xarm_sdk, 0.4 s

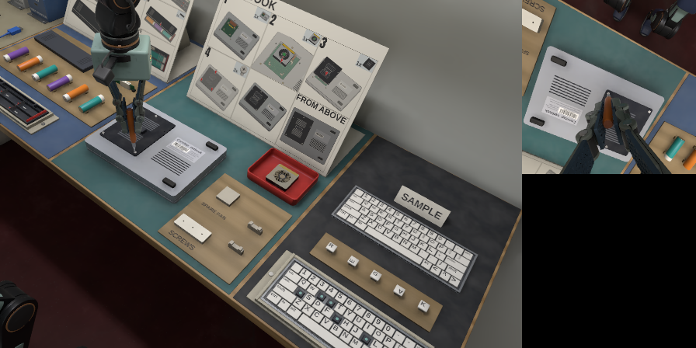R 465 -11 113, -1 1 -100, -67 74 1, 11. Base. Camera 21 -596 739, 59 35 -73, 59 -80 9
arm.set_servo_cartesian([465.0, -11.0, 112.9, 179.2, -0.4, -137.7])
arm.set_gripper_position(70)
base.move(0.0, 0.0, 0.0)

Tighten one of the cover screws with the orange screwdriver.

arm.set_servo_cartesian([464.6, -11.8, 117.9, 179.5, -0.4, -166.4])
arm.set_gripper_position(37)
base.move(-0.2, 0.1, 0.0)
